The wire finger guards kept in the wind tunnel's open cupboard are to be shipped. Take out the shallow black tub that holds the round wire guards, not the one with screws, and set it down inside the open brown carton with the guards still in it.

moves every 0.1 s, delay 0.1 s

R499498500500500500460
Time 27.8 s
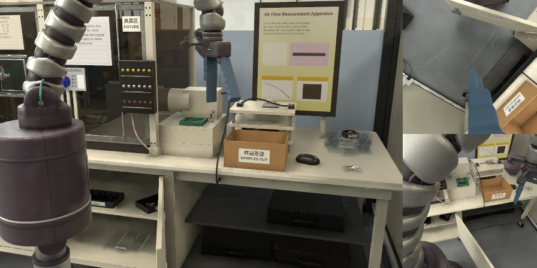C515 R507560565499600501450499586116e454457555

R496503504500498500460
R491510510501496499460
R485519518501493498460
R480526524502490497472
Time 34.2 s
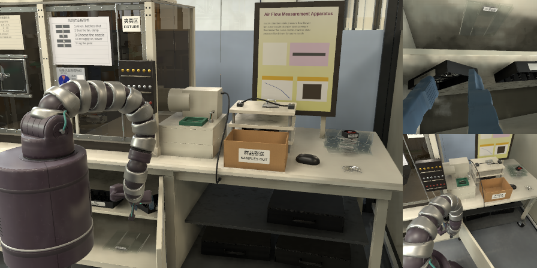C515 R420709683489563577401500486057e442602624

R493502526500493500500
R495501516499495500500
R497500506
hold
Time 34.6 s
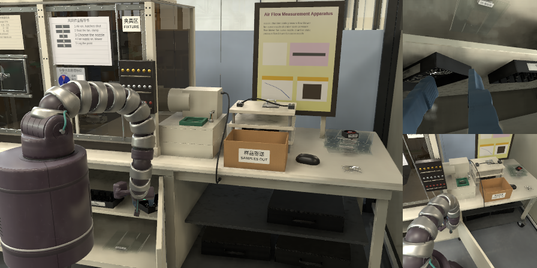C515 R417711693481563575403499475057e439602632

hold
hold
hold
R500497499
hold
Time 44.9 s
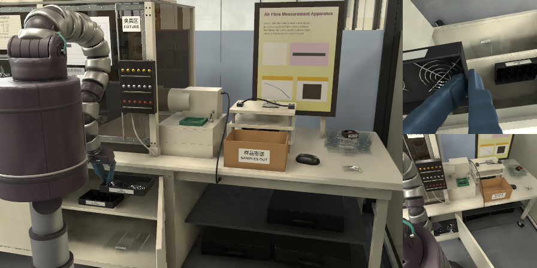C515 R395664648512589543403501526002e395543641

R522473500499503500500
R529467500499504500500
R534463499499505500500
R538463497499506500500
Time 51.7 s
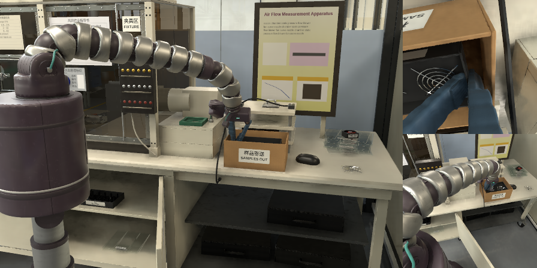C515 R536629672511591540403500526002e481530616

R499505499e501510500
R499513499e501519500
R499518500e500525500
R501509500e500515500
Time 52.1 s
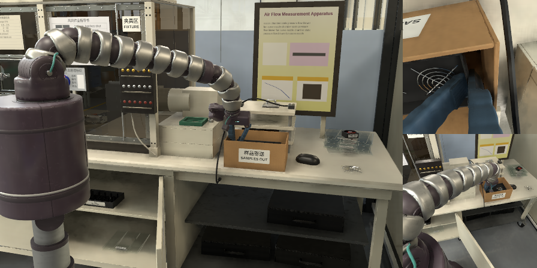C515 R536634672510591540403500525002e481534616

R501505499e500509501
R499509498e500513501
R499509500e500515501
R500506500e500512501
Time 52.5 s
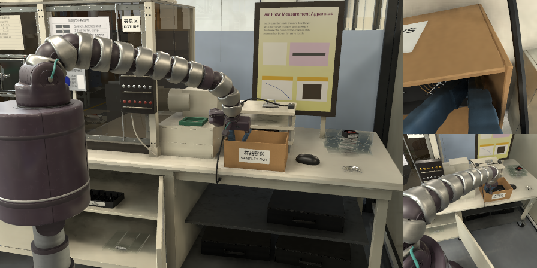C515 R536639672511591540403500526002e481539615

R500507499e501513501
R499513499e500518501
R499512500e500517501
R499506500e500510501
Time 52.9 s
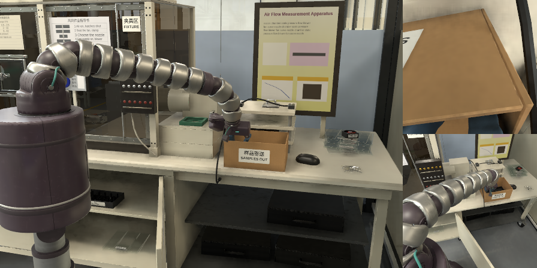C515 R536644672511591540403500526002e481545615

hold
Re500506501
hold
hold
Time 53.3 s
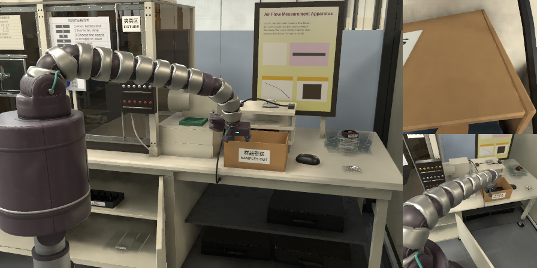C515 R536644672511591540403500526002e481546616

R499504500500500500514
R499504500500500500508
hold
hold
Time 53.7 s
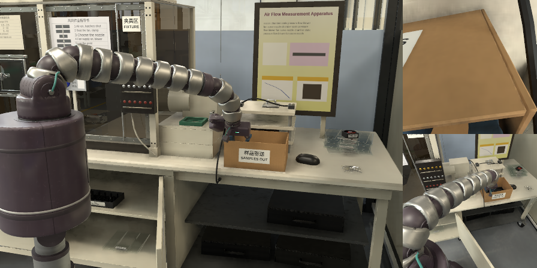C515 R536644672510591540403500526014e481547616

R499503500
R498497499
R498488499
R498474497
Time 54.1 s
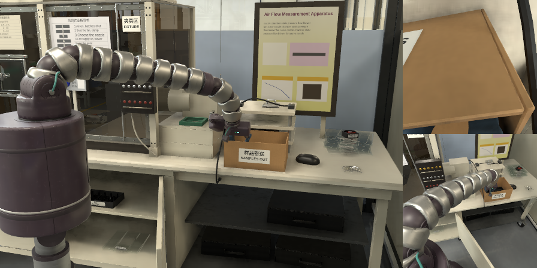C515 R536643672511591540403500526014e481546616

R497463494500500500536
R499454493
R498452490
R496454488
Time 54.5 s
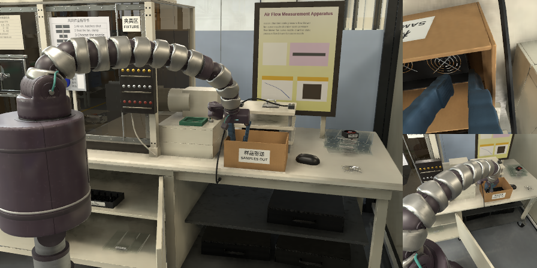C515 R535628670512590541404501526039e481528614

R497452486
R496457485
R497462485
R497472488
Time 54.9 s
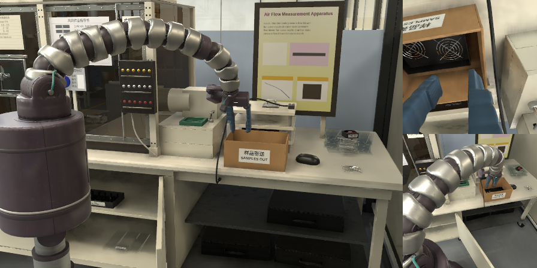C515 R534608664512590541404501526050e479509609

R497482490
R499489494
hold
R500497499
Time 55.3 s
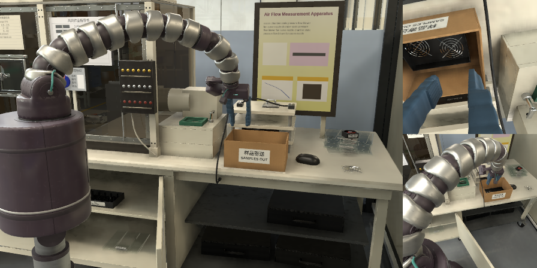C515 R533602661511591541403500526050e478501605

hold
hold
hold
hold
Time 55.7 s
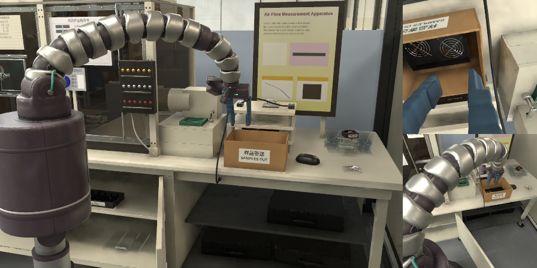C515 R533602661511591541403500526050e478501605

hold
hold
hold
hold
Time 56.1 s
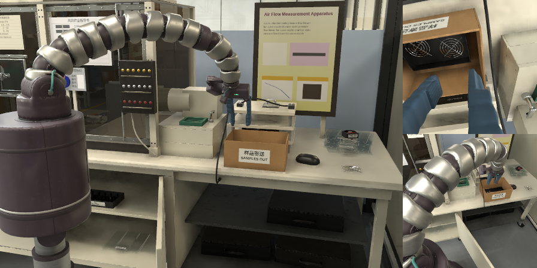C515 R533602661511591541403500526050e478501605

done
